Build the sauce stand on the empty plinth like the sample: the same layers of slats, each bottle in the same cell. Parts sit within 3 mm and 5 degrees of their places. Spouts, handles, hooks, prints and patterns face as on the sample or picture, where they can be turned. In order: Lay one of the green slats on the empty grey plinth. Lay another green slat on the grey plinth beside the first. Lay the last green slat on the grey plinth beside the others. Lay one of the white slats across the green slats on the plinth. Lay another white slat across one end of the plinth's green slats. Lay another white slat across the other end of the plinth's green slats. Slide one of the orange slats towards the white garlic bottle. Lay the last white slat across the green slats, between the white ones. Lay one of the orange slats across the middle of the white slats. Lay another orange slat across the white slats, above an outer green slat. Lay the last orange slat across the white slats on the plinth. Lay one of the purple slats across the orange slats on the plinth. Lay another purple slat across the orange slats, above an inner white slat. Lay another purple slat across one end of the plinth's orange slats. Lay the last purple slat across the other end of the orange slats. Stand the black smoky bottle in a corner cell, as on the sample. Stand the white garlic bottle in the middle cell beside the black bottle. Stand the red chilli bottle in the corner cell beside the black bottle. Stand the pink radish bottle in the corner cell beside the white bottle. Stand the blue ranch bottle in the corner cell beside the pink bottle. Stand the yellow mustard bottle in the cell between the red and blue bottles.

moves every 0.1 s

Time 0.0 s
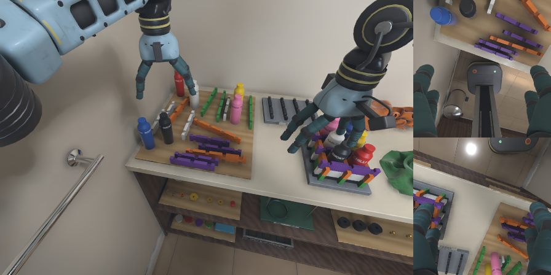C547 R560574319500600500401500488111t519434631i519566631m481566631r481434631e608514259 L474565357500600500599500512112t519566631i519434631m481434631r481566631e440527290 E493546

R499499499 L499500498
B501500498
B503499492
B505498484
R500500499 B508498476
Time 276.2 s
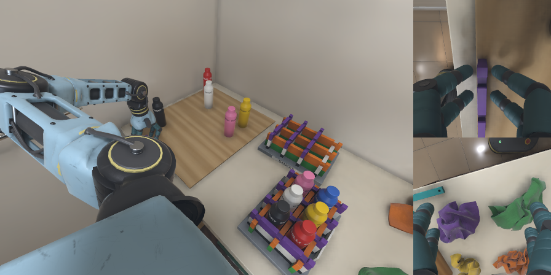C546 R605574204500600500454500589111t519434631i519566631m481566631r481434631e566514138 L442636383500600500574500567021t519519631i519481631m481481631r481519631e417547318 E562545

L500503499
hold
hold
hold
Lt500495500i500505500m500504500r500496500
hold
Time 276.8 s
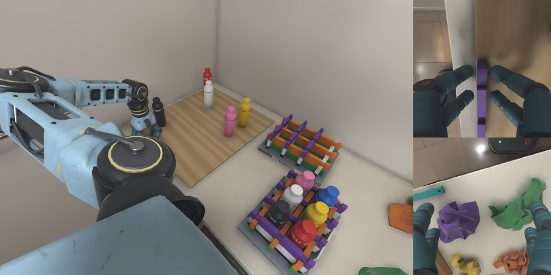C546 R605574204500600500454500589111t519434631i519566631m481566631r481434631e566514138 L442636383500600500574500567017t519516631i519483631m481483631r481517631e417547319 E562545

Lt500495500i500505500m500504500
Lt500495500i500505500m500504500r500496500
Lt500495500i500505500m500504500r500496500
Lt500499500i500501500m500504500r500496500
Lm500502500r500496500
Lt500492497i500511496m500509497r500492497
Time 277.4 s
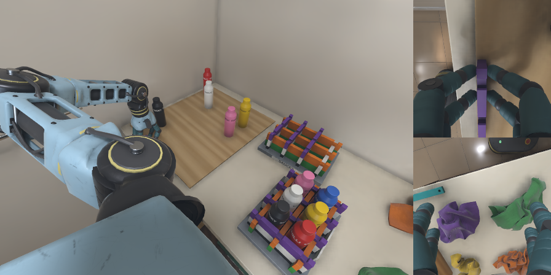C546 R605574204500600500454500589111t519434631i519566631m481566631r481434631e566514138 L442636383500600500574500567010t519513632i519486632m481487631r481513631e417547319 E562545

Lt500480490i500529484m500526486r500475486
Lt500470481i500542469m500540470r500462471
Lt500469479i500544464m500542466r500459467
Lt500470480r500460468
L500496499
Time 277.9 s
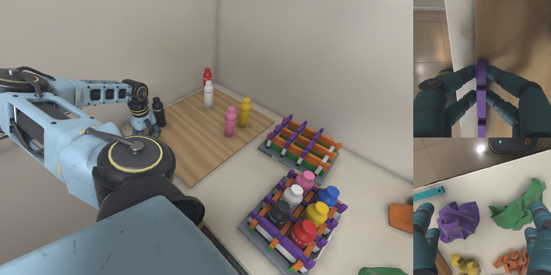C546 R605574204500600500454500589111t519434631i519566631m481566631r481434631e566514138 L442636383500600500574500567005t519509630i519488631m481489630r481510630e417547319 E562545

L501489499t500471481
L507481497500498500500e498498496
L517474495500495500500
L527472492500492500500
L532475491500490500500
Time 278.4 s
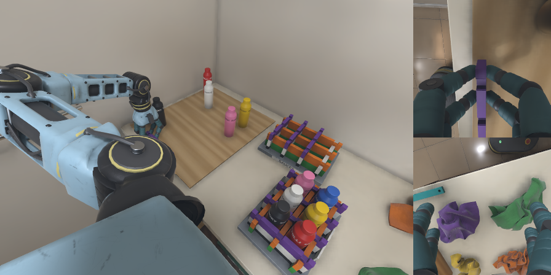C546 R605574204500600500454500589111t519434631i519566631m481566631r481434631e567514138 L447629382500600500571500570005t519509630i519488631m481489630r481510630e417546317 E562545

L534481491500490500500
L534485491499490500500
L533487491499490500500
L533489491499490500500e505502509
L533490491500490500500
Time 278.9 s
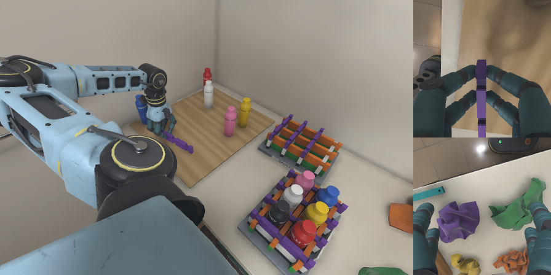C546 R605574204500600500454500589111t519434631i519566631m481566631r481434631e566514138 L461622378499600500560501580005t519509630i519488631m481489630r481510630e418543320 E562545

L534490491500490500500
L534491491500490499500
L533491491500489499500
L534492491500489499500
L534492491500490500500
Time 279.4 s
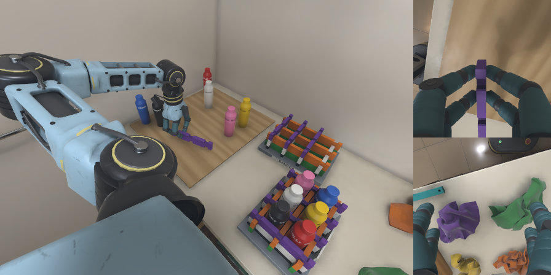C546 R605574204500600500454500589111t519434631i519566631m481566631r481434631e566514138 L476618375500600500546500589005t519509630i519488631m481489630r481510630e422544324 E562545

L534492491500490500500
L534492491500490500500
L534493491500490499500
L534493491500489499500
L534493491500489499500
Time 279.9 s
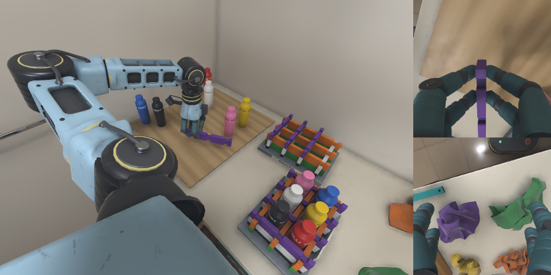C546 R605574204500600500454500589111t519434631i519566631m481566631r481434631e566514138 L491615371499600500532500595005t519509630i519488631m481489630r481510630e427546331 E562545

L534494490500489500500
L535494490500489500500
L536494490500489500500
L537493490500489499500
L537493490500489499500
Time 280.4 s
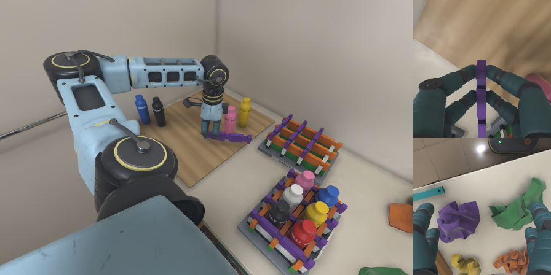C546 R604574204500600500454500589111t519434631i519566631m481566631r481434631e566514138 L506613367499600500516500599005t519509630i519488631m481489630r481510630e436549339 E562545

L538494490500489499500
L539494490500488500500t500472482i500544463m500541465
L540494490500488500500
L541494489500487499500
L542494489500487499500
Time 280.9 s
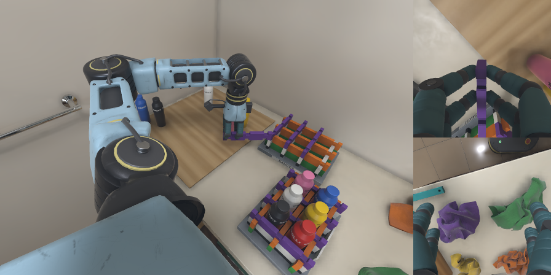C546 R604574204500600500454500589111t519434631i519566631m481566631r481434631e566514138 L523611363499600500499500600005t519509630i519489631m481489630r481510630e448554347 E562545

L544494488500487499500
L546493488500486500500e544510514
L548493487501486500500e548508511
L550493487501485500500e550507508
L551494487501484499500e552508505
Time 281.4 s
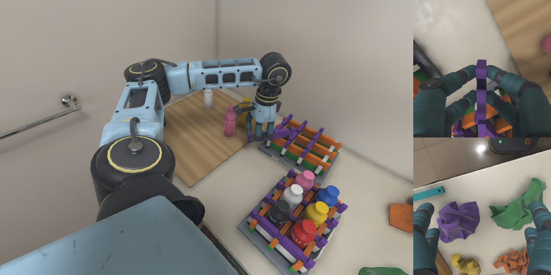C546 R604574204500600500454500589111t519434631i519566631m481566631r481434631e566514138 L543608358499600500478500598005t519509630i519489631m481489630r481510630e467559352 E562545

L552495486500484499500
L553496486500484499500
L553496486500484499500
L553497486501484499500
L551498487501484499500
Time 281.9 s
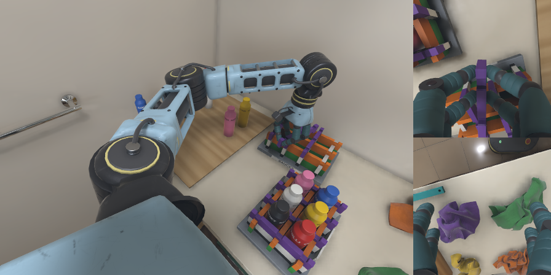C546 R604574204500600500454500589111t519434631i519566631m481566631r481434631e566514138 L565606353499600499455500589005t519509630i519489631m481489630r481510630e490561351 E562545

L548499488501485499500
L545500489501486499500
L542501489501487499500
L533502491501490499500
L519501495500494499500
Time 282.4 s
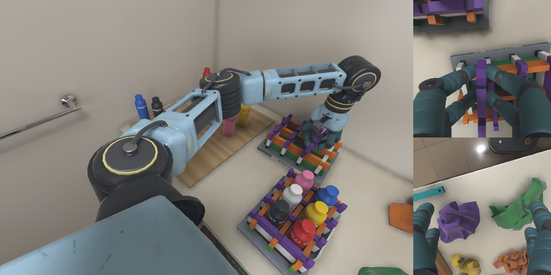C546 R604574204500600500454500589111t519434631i519566631m481566631r481434631e565514138 L584607348499600500438499579005t519509630i519489631m481489630r481510630e509561344 E562545

L507500498
hold
hold
hold
hold
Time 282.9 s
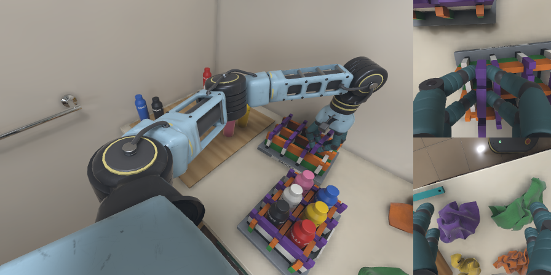C546 R604574204500600500454500589111t519434631i519566631m481566631r481434631e565514137 L587607347500600500436500577005t519509630i519489631m481489630r481510630e511561343 E562545

hold
L498500500
L498500501
Lt499472483
hold
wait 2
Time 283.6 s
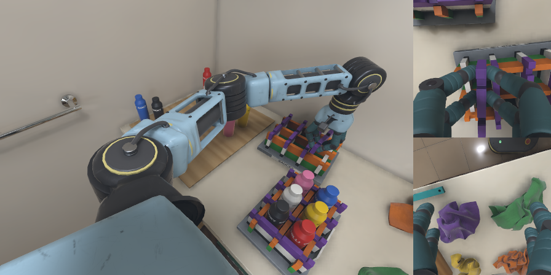C546 R604574204500600500454500589111t519434631i519566631m481566631r481434631e565514137 L586607348500600500436500577005t518510630i519489631m481489630r481510630e511561343 E562545

L511502496501496500500
L522506494501493500500
L529513492500491500500
L529519492500491500500
L519521494
